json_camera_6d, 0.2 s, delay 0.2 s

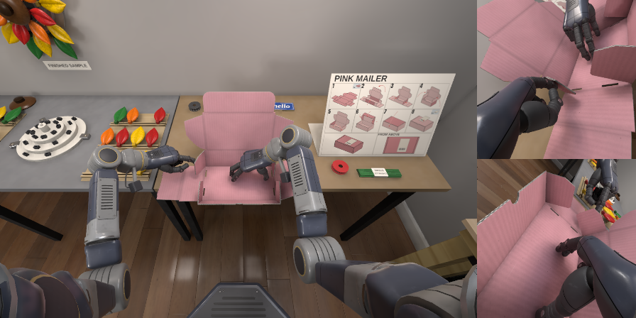R 41 67 730, -2 55 84, -100 -3 0, 96, tips 15 -10 123, 24 106 124, 6 107 125, -9 40 66, -21 39 59. L -206 40 720, 24 45 86, -78 61 -11, 0, tips 33 -78 95, 28 -109 122, 6 -40 64, -10 -37 59, -22 -37 54. Base. Head 0 52. Camera 1433, 0 -61 -79
{"right": {"position": [0.041, 0.067, 0.730], "rotation": [-0.028, 0.835, -0.549, -0.999, -0.033, -0.001], "gripper": 0.096, "thumb": [0.015, -0.010, 0.123], "index": [0.024, 0.106, 0.124], "middle": [0.006, 0.107, 0.125], "ring": [-0.009, 0.040, 0.066], "little": [-0.021, 0.039, 0.059]}, "left": {"position": [-0.206, 0.040, 0.720], "rotation": [0.573, 0.648, -0.501, -0.784, 0.611, -0.107], "gripper": 0.000, "thumb": [0.033, -0.078, 0.095], "index": [0.028, -0.109, 0.122], "middle": [0.006, -0.040, 0.064], "ring": [-0.010, -0.037, 0.059], "little": [-0.022, -0.037, 0.054]}, "base": [0.000, 0.000, 0.000], "head": [0.001, 0.909]}

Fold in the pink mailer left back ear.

{"right": {"position": [0.042, 0.073, 0.735], "rotation": [-0.025, 0.829, -0.559, -1.000, -0.019, 0.017], "gripper": 0.086, "thumb": [0.015, -0.008, 0.123], "index": [0.024, 0.105, 0.124], "middle": [0.007, 0.100, 0.127], "ring": [-0.009, 0.040, 0.066], "little": [-0.021, 0.039, 0.059]}, "left": {"position": [-0.157, 0.051, 0.704], "rotation": [0.738, 0.531, -0.416, -0.667, 0.670, -0.327], "gripper": 0.000, "thumb": [0.033, -0.078, 0.094], "index": [0.030, -0.110, 0.121], "middle": [0.006, -0.039, 0.064], "ring": [-0.010, -0.037, 0.058], "little": [-0.022, -0.037, 0.055]}, "base": [0.000, 0.000, 0.000], "head": [0.002, 0.909]}
